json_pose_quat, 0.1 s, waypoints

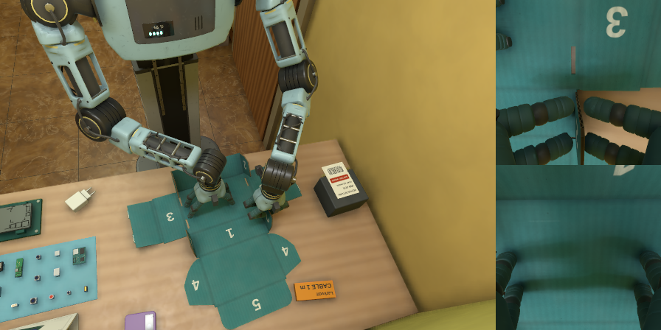R 399 -12 14, 1 0 -100, 2 100 0, 112, tips 19 -66 131, 19 66 130, -19 66 131, -19 -66 131. L 485 129 37, 0 0 -100, 3 100 0, 6, tips 19 12 108, 19 -11 109, -19 -12 109, -19 11 109. Base. Camera 767 -147 915, -43 28 -86, 39 92 11
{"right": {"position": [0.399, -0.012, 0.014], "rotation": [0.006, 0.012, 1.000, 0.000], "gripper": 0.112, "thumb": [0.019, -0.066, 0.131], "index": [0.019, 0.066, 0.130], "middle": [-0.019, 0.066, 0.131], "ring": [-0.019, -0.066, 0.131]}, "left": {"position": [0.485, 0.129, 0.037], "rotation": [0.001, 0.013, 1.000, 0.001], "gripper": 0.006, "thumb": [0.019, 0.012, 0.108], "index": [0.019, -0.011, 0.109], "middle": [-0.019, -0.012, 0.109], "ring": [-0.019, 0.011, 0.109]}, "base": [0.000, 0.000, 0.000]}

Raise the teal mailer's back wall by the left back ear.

{"right": {"position": [0.396, -0.015, 0.001], "rotation": [0.000, 0.012, 1.000, -0.003], "gripper": 0.101, "thumb": [0.019, -0.061, 0.132], "index": [0.019, 0.057, 0.134], "middle": [-0.019, 0.062, 0.133], "ring": [-0.019, -0.059, 0.133]}, "left": {"position": [0.486, 0.127, 0.036], "rotation": [-0.001, 0.017, 1.000, -0.001], "gripper": 0.000, "thumb": [0.019, 0.006, 0.108], "index": [0.019, -0.005, 0.109], "middle": [-0.019, -0.007, 0.108], "ring": [-0.019, 0.005, 0.109]}}
